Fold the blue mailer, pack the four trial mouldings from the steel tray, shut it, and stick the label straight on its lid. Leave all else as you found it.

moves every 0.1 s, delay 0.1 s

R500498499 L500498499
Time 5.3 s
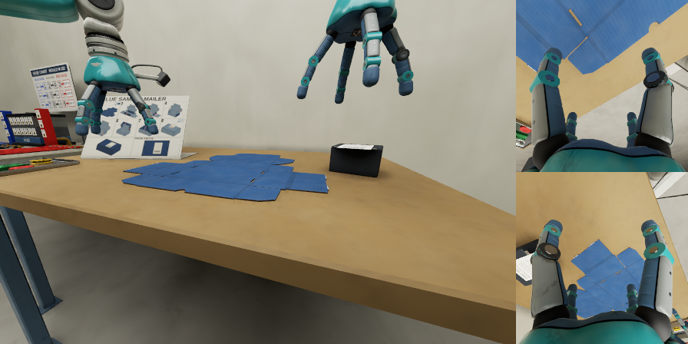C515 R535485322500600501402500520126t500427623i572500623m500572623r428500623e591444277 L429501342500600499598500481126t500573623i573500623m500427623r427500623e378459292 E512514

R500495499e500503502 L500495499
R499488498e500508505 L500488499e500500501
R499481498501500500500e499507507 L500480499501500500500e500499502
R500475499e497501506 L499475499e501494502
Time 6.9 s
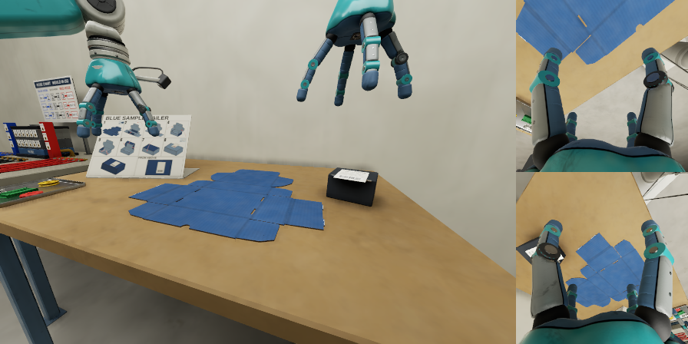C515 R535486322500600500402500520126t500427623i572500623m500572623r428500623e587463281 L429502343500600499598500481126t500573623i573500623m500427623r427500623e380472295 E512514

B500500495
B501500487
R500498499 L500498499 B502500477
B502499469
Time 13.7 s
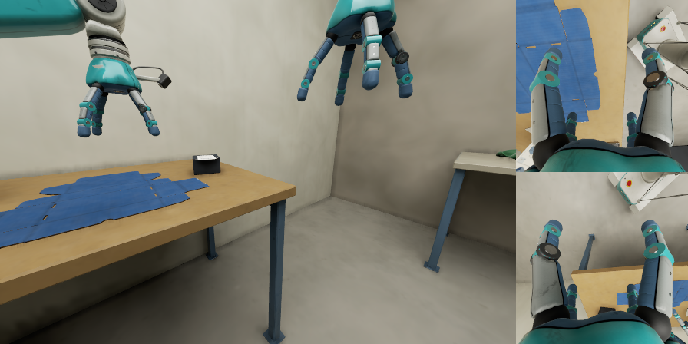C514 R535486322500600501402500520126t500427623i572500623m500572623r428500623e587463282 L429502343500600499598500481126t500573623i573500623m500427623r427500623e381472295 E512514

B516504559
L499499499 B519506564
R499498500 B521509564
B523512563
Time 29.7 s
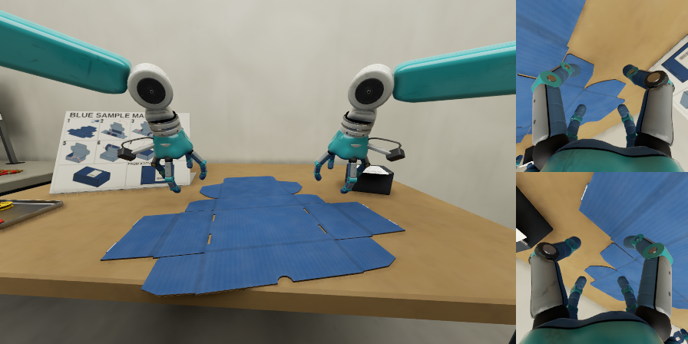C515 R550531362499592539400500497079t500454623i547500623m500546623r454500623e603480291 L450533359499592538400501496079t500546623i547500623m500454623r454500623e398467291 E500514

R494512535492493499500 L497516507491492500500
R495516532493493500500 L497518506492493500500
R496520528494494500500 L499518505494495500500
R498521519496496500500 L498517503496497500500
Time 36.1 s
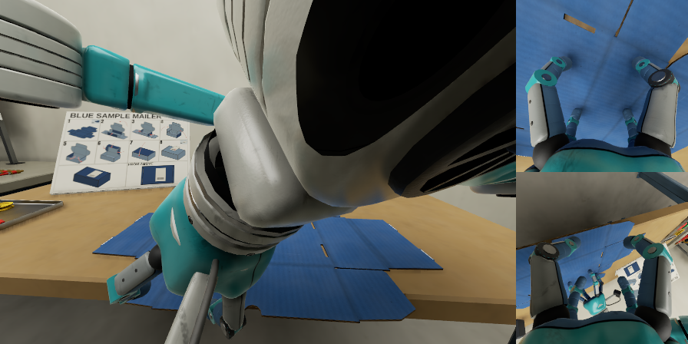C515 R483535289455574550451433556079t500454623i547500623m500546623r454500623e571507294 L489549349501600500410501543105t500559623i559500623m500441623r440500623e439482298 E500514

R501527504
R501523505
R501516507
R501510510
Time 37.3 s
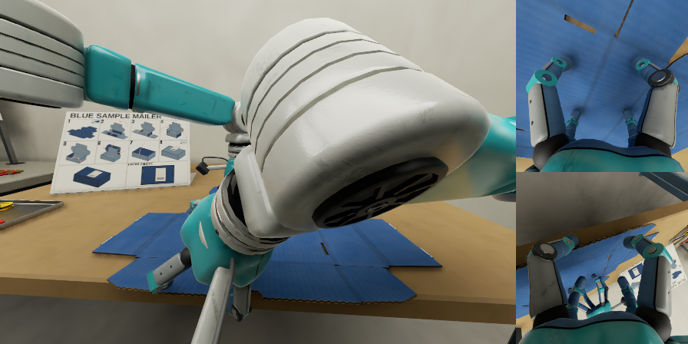C515 R483538298455575550451433556084t500449623i547500623m500546623r454500623e575506294 L489549349500600499410500543108t500559623i558500623m500438623r439500623e440482298 E500514

R501479520502497500500 L500507499m500502501
R501480523502494501500t500509501 Li503500500
R501483525502493501500t500508500 Li504500500m500501500r502500500
R502486528502493501500 Lr502500500
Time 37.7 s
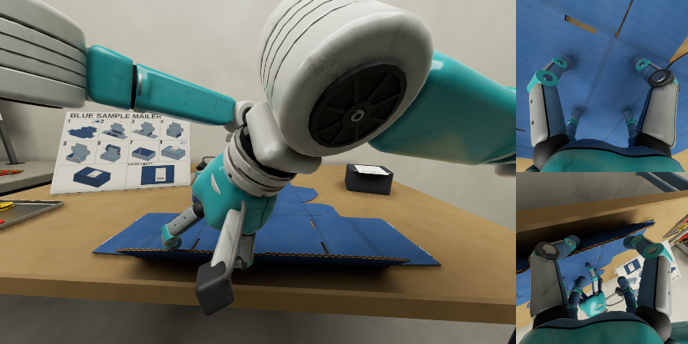C515 R484530306451573548448432552081t500452624i547500623m500546623r454500623e580500295 L489549349500600499410500543107t500559623i558500624m500440623r439500623e440482298 E500514

R502490531502493501500
R502494531502492502500t500507500e515489500 Lr503500501
R503499528502492502500t500507499 Li504500500m500502501
R503503526503493502500
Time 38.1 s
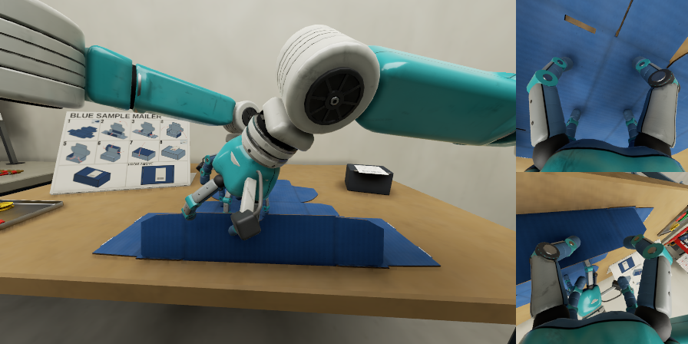C515 R484528318444571542444430544077t500455623i547500623m500546623r454500623e586496295 L489549350500600499410500543107t500559623i558500624m500440623r439500623e440482298 E500514

R502508522503493501500 Lr503500501
R502512519502493501500 Li505500500
R502514515t500501500 Li505500499r503500501
R502516515t500499501 Lm500502500
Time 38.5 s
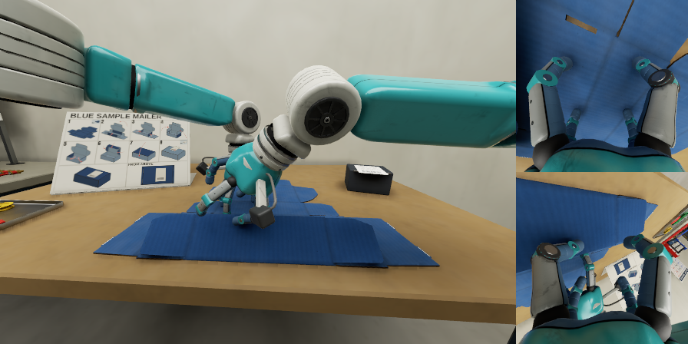C514 R484532324440570539442428539070t500462621i547500623m500546623r454500623e588497295 L489549350500600500410500543106t500559623i562500623m500440623r440500623e440482299 E500514

R501518513t500494502 Li501500499r503500500
R501518512t500489503
R502516510t500484504 Li499500500
R502512507t500478505 Li498500501
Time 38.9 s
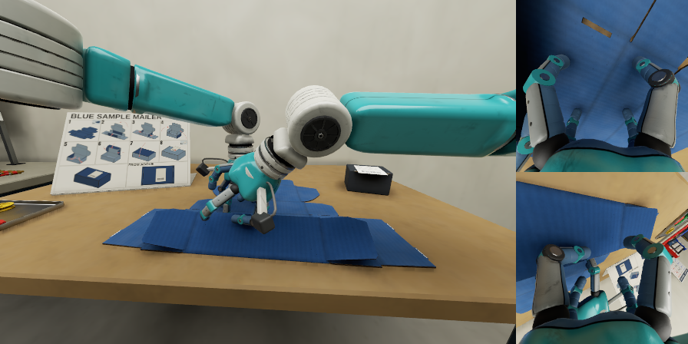C514 R485535326440569539442428539061t500472619i547500623m500546623r454500623e588499294 L489549350501600500409501542105t500560623i562500622m500441623r442500623e439482299 E500514

R501503504t500473505
R501495499t500469504 Li498500501
R501489489t500468502 Li497500501m500500501r501500501
R500485480t500472499 Lr500500501
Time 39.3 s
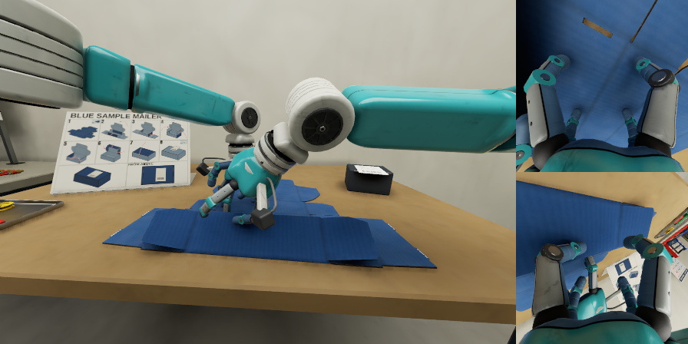C514 R485531323440570539442428539082t500451624i547500623m500546623r454500623e588497294 L489549349501600500410501543105t500560623i562500623m500441623r442500623e440482299 E500514

R498485473t500483498 Li496500501
R498490468t500493499e499498501
R498497467t500501500 Li495500501m500499501
R498503470t500513501 Li494500501m500499500r499500500
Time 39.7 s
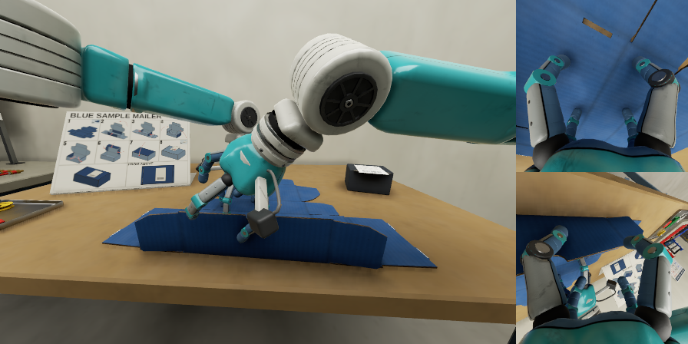C515 R484527311440569540442428538097t500436622i547500623m500546623r454500623e588496295 L489549349501600500410501543105t500560623i562500623m500441623r442500623e439482299 E500514

R499504482t500517501
R500501494t500514501 Li494500501r498500500
Rt500508500 Li493500501
Lm500498500
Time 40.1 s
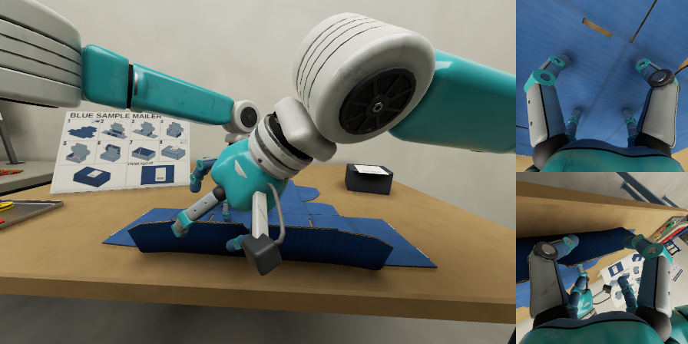C515 R484528306440569540442428538080t500452623i547500623m500546623r454500623e587498294 L489549349501600500410501543105t500560623i562500623m500441623r442500623e439482299 E500514

R502500500500499500500t500495500i506500500m500507500r493500500 Li492500501r497500500
R517501499500496501500t500486500i514500500m500515500r485500500
R532501498500493502500t500485500i515500500m500516500r484500500 Li492500501
R540501497501491503500 Lr497500500
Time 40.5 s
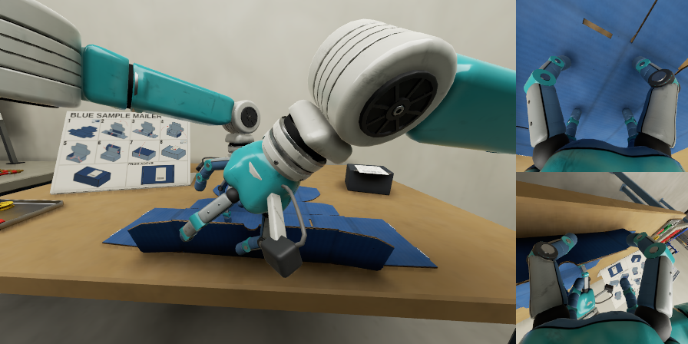C515 R491529305437568537441427535102t500442624i557500624m500558624r442500624e596498292 L489549349501600500410501543106t500560623i560500623m500441623r442500623e439482299 E500514

R540502497501491503500
R540503497501491502500 Li493500502r496500500
R540502497501491502500e546482473
R540503497500491502500e542476472
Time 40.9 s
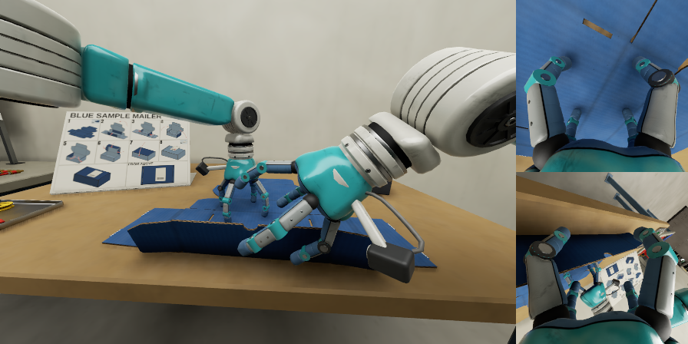C515 R508530304430566529440425525111t500438623i562500623m500563624r437500624e617493281 L489549349501600500410501543106t500560623i560500623m500441623r441500623e439482299 E500514

R540503497500491503500i501500500e538474470 Lr496500499
R540502497501491503500e533470470
R539502498501492502500e528472471 Li493500501
R533501499501493502500e520476476
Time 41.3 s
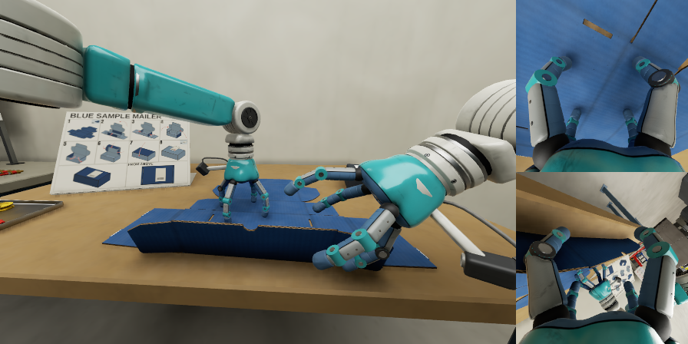C515 R525532302425563521440422517112t500438623i563500623m500563624r437500624e631481268 L489549349500600499410501543106t500560623i560500623m500440623r438500623e440482299 E500514

R525500501501494502500e513485482 Lr499500500
R515496511
R507493521 Lr501500500
R500493526500499499500
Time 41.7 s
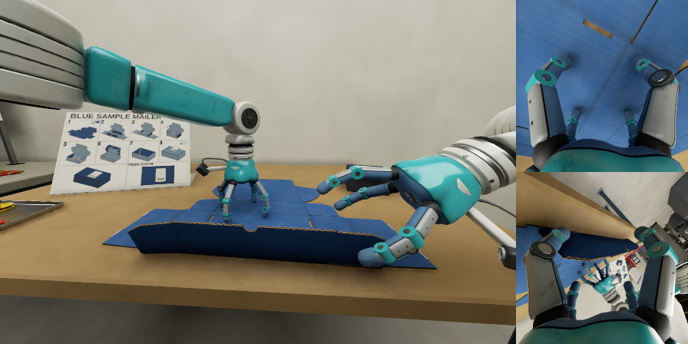C514 R532531306423561517440421513112t500437623i563500623m500563624r437500624e634478264 L489550349500600499410501543106t500560623i559500623m500440623r438500623e440482298 E500514

R495493527500498499500 Lr503500500
R490494526500496500500 Lr503500501
R486496524500495500500 Lr503500501
R481498520500495500500
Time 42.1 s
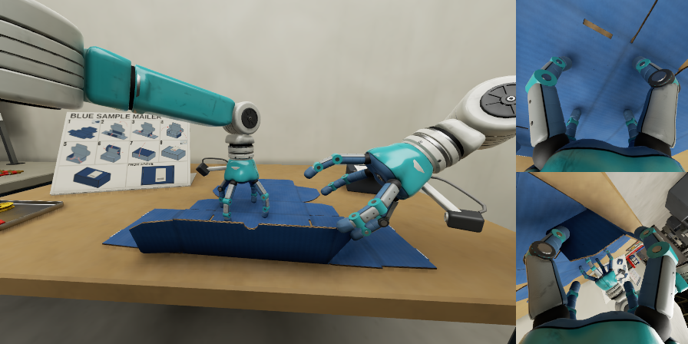C515 R529529317422562513439421511112t500437623i563500623m500563624r437500624e629481271 L489549349500600499410501543106t500560623i559500623m500440623r439500623e440482298 E500514

R476498517500494500500 Lr503500501
R473500510500492500500e476508523
R473500503501491500500 Lm500500501r504500501
R474500496501489500500
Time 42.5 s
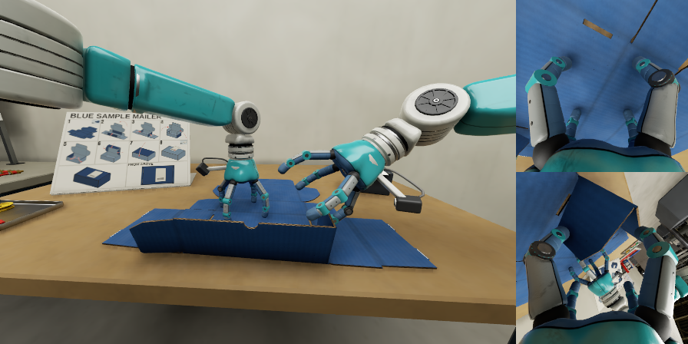C515 R518528321422562504438421504112t500437623i563500623m500563624r437500624e620485280 L489549349500600500410501543106t500560623i560500623m500440623r439500623e440482298 E500514

R476501490500487501500
R480501486500486501500 Lr504500501
R484501484500486500500 Lr504500501
R488501483500487500500 Lr505500501
